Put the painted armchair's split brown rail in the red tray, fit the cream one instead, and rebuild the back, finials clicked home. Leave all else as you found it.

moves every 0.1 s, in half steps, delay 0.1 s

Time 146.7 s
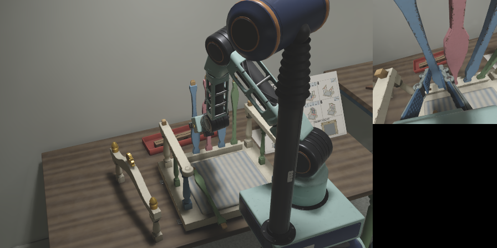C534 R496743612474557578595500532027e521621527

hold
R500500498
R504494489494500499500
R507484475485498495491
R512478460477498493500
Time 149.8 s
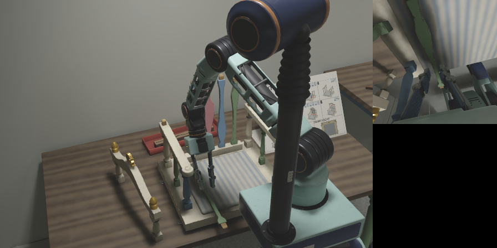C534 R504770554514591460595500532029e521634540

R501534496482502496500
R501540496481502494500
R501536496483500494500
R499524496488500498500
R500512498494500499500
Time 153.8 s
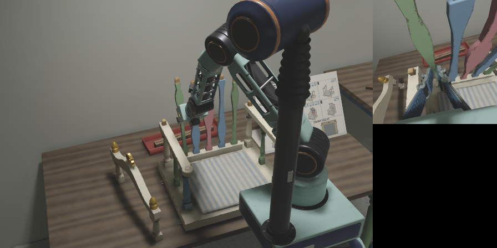C534 R483732606474565572594501534013e519614510

R497518505
R498522502502500500500
R500516500
hold
hold
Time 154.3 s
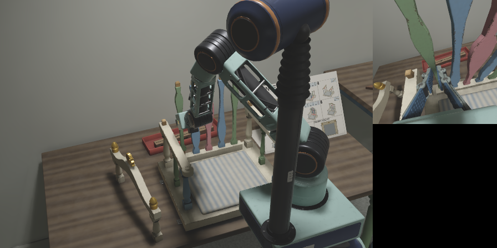C534 R482736607474557578595500532013e513620512

hold
R500502500
R500506498
R501508496502498502500
R503510496
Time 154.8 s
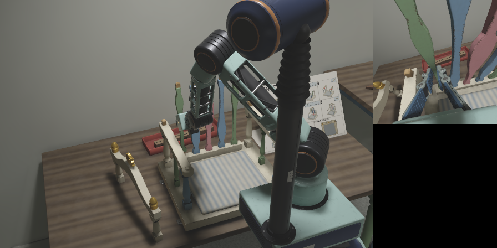C534 R482737607473557578595500532013e513620512

R502510498
R500512500
R500512500
R500510500
R500510500
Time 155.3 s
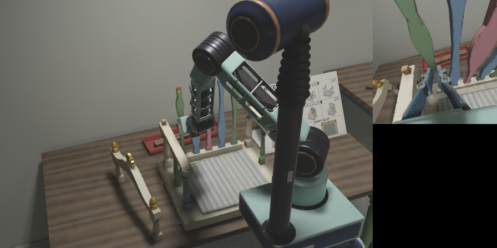C534 R482740607472557578594501533013e512622514

R500510500
R500512500
R500510498
hold
R500500500
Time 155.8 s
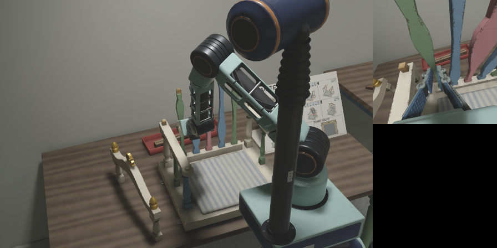C534 R482743607472557578594501533013e511624516

hold
hold
R500500500500500500516
hold
hold
hold
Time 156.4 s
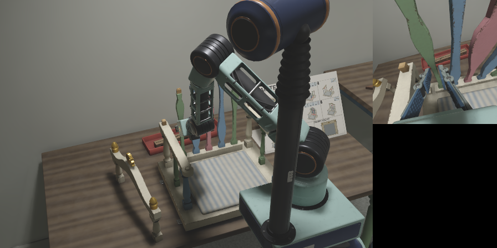C534 R482743607472557578594501533029e510624516

R501496494496500499500
R505490485490500498500
R510476473485500495500
R514458462479500492500
R512436462479500492500
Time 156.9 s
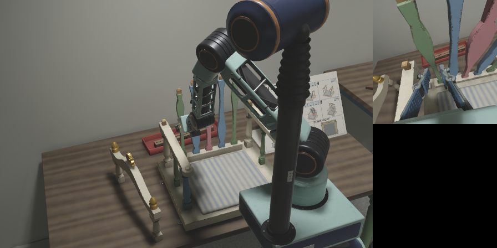C534 R484739602474564572594501533029e514619513

R509416477487502495500
R498404491492500500531
R489402496493494503500
R481426494487490503500
R469466490480484506500
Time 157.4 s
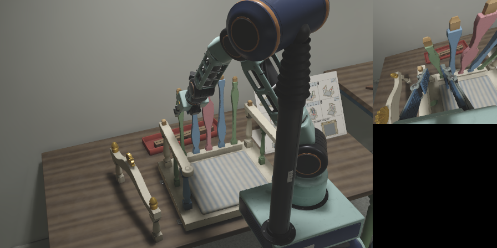C534 R484715597473572564593503536041e529604498

R459498483476482505500
R448508475473482501500
R435518458471484494500
R427524446472492488500
R423524437473496480500
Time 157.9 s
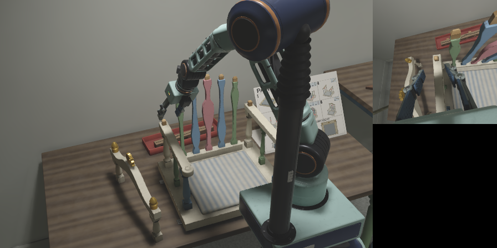C534 R470716589466586539587513547060e535602505

R424524435474496476500
R425524437474496476500e422550490
R425524437476498479500
R422522433476498479500
R428522436476496479500
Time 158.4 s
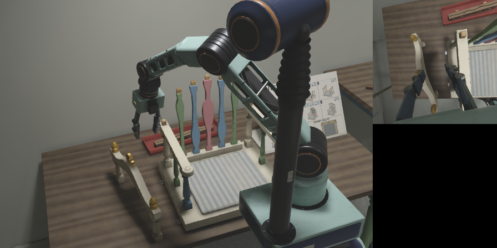C534 R449722571486598516588505547060e514615501

R434520445475496481500
R449516459482498486500
R469510473489498492500
R486502487495500497500
R496500497
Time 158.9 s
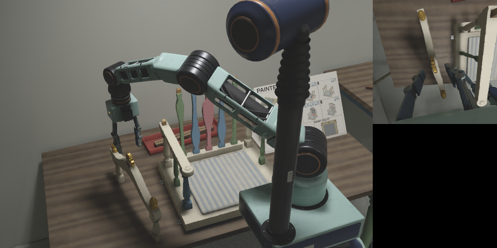C534 R435727559500600501587499549060e501631506

hold
hold
hold
R498520502
R498542502
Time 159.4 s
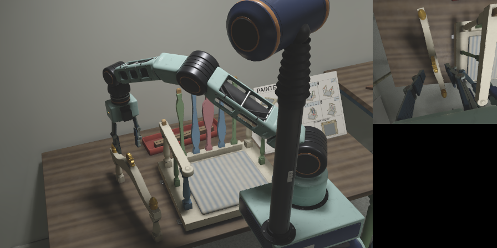C534 R435727559500600500588500548060e500631506

R498562500
R498570500
R500574500e482532500
R500574500
R500564500
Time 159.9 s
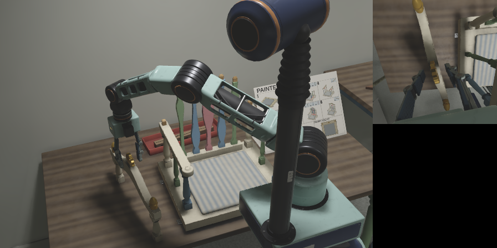C534 R435745559500600500588500548060e496638508

R500548500
R500526500
hold
hold
R500498500500500502460
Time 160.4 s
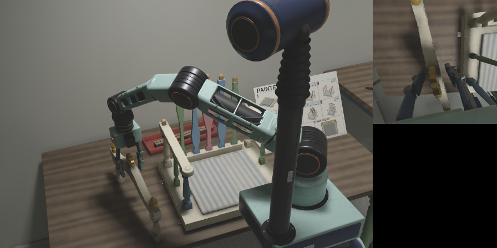C534 R435754559500600500588500548060e494644509

R500500500500500500460
R500500500500500500460
R500500500500500500460
R500500500500500500465
hold
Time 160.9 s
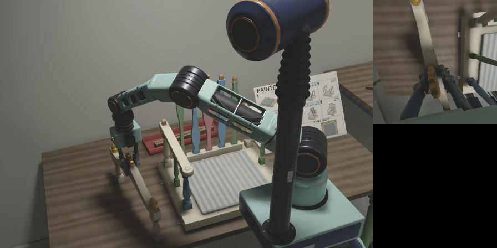C534 R435754559500600500588500548028e494643509

R500496500
R500480500
R500458500
R500434500
R502420500
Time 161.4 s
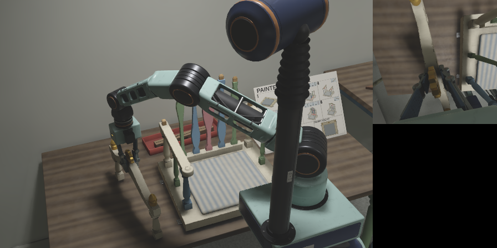C534 R435748559500600500588500548028e495641508

R500406500
R500394500
R500390500
R500392500e519470490
R500392502
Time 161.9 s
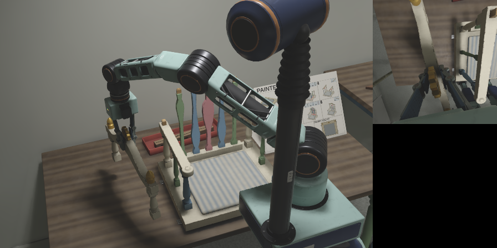C534 R435721559500600500588500548028e501631507

R498392500
R500392502
R502394500
R502392498500502500500
R509394498500504500500
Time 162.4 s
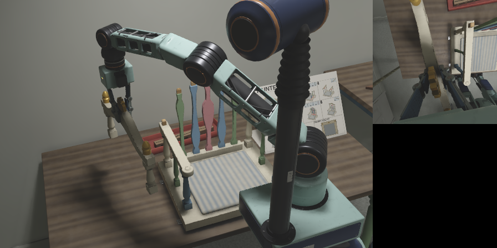C534 R435692559500600500588500548028e505625507

R530412492502514500500
R554432487502526500500
R569460482500534500500
R575486483500536500500
R575498481498534500500e555448454
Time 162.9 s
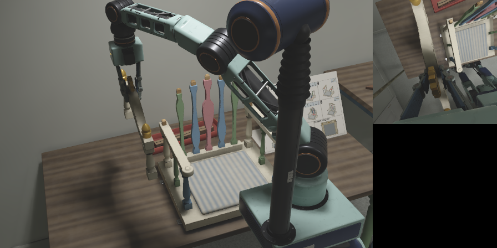C534 R448674557499600501596500528028e514615503

R577498481498534500500
R575498483500536498500
R575498485498536498500
R572496488498536500500
R570496498498536500500
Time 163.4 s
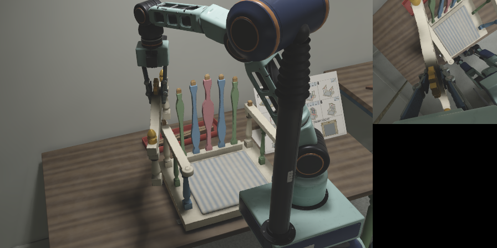C534 R468675552499600500600501493028e531602492

R568498506500536498500
R564498515500534498500
R560498527500534500500
R556498536498536500500
R554498546498538498500
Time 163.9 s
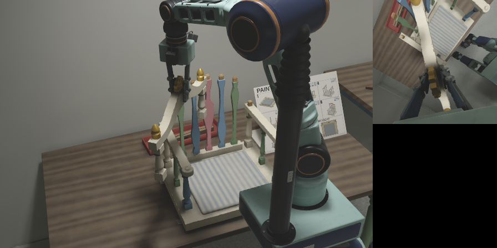C534 R486675557499600500591501459028e544597491

R550498555500536498500
R547498567502536500500
R544498573502534500500e468514524
R541498578500534498500
R540498582502536498500
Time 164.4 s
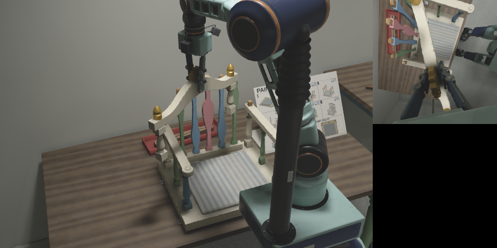C534 R499675574500600499572500430028e541598496

R540498582502536498500
R542498580502536500500
R540500584502536500500
R535500589502534498500
R515500595502526498500
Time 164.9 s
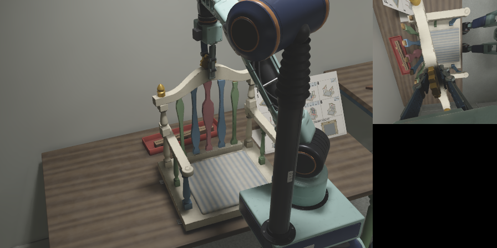C534 R510676597500600499543500410028e531606510

R498500600502518500500
R486504587
R482506568
R484510538
R492514517
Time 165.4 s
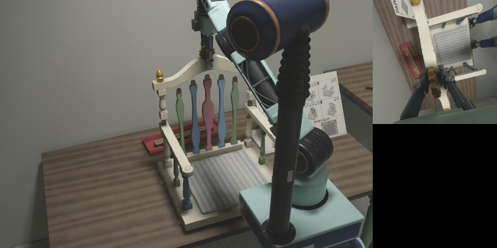C534 R508678620500600499533499406028e528622535

R497508504
hold
R500496498
hold
hold
hold
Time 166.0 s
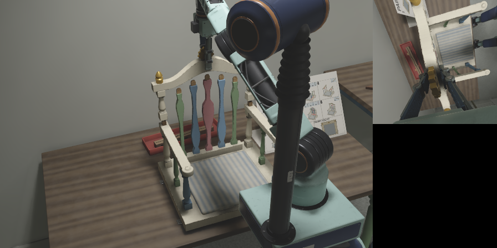C534 R508680621500600500533500406028e528624537

R502500498500502500500
R505504497
R505508495
R501508496
R500508498
R500508500
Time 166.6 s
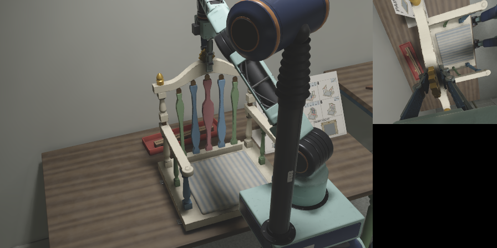C534 R509682621500600500532500405028e527623535

R500508500
R500508498
R500508498
R500508500
R500508500
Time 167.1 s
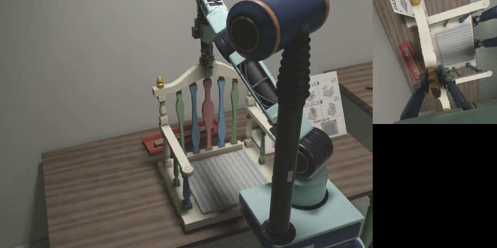C534 R508685621500600500532500405028e526623535

R500508498
R500506498
hold
hold
R500498500500500500500
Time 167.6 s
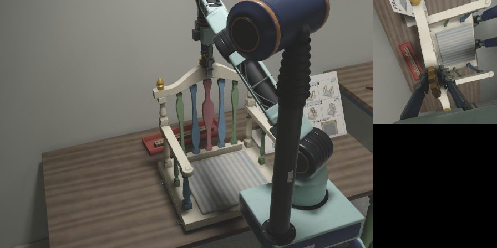C534 R508687621499600500532501405028e526623534

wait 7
R500500500500500500532
hold
hold
hold
hold
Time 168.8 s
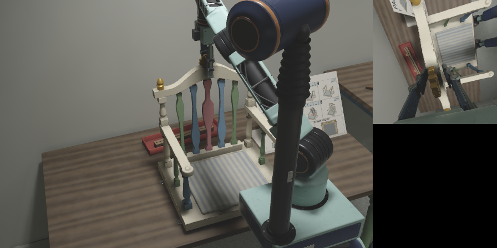C534 R508687621499600501532501405051e526623534

hold
hold
R512492502
R527482508
R548464516
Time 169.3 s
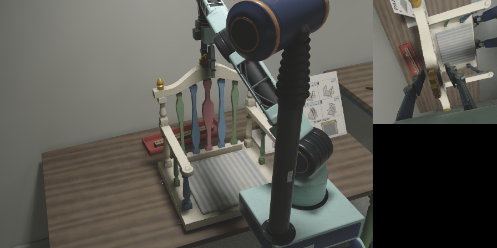C534 R510686621500600501532501405060e526623535

R563448521
R570448496
R566464459500500500535
R553478423
R544490407
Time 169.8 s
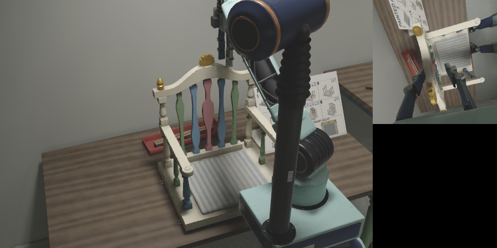C534 R527675618499600501532501405062e534617533

R539494402
R535494401e536444405
R527494418
R519496441
R510498469
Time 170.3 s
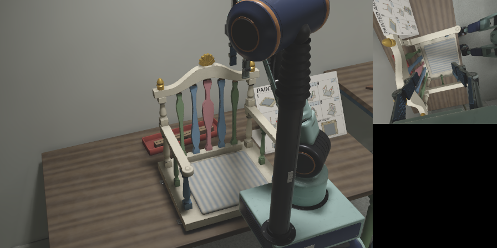C534 R536673593499600502532502405095e544600507

R502498488
hold
hold
hold
hold
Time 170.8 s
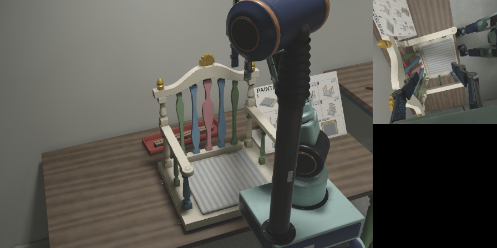C534 R537672591499600501532501405095e547598503

hold
hold
hold
hold
hold
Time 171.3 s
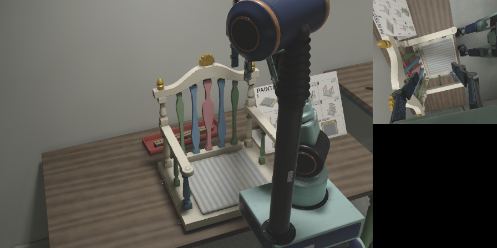C534 R537672591500600501532501405095e547598503

hold
hold
hold
hold
hold
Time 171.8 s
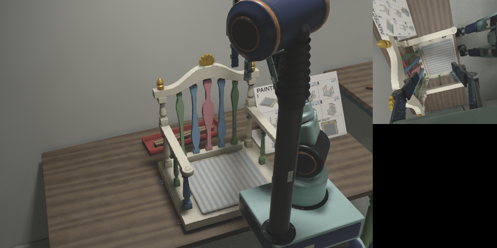C534 R537672591500600501532501405095e547598503

done
